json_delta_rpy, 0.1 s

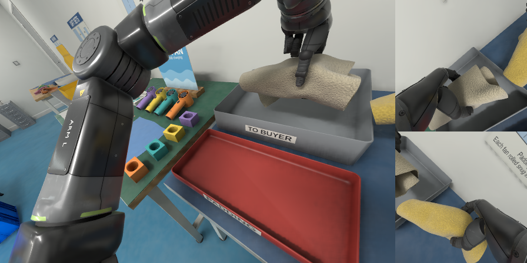R 654 -178 957, 0 0 -100, 99 14 0, 60, tips 16 9 124, 23 83 125, 5 83 125, -10 43 56, -22 41 51. L 648 93 957, 0 0 -100, -100 6 0, 67, tips 18 -6 124, 23 -87 125, 6 -88 126, -11 -43 56, -22 -42 51. Base. Head 40 24. Camera 260 57 1119, 49 59 -64, 60 -77 -24

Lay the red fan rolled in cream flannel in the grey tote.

{"right": {"position": {"x": 0.2, "y": 1.6, "z": 0.2}, "grip": 0.47}, "left": {"position": {"x": 0.2, "y": 1.6, "z": -0.3}, "grip": 0.54}, "base": {"forward": 1.7, "left": 7.8, "turn_left": 0.1}}
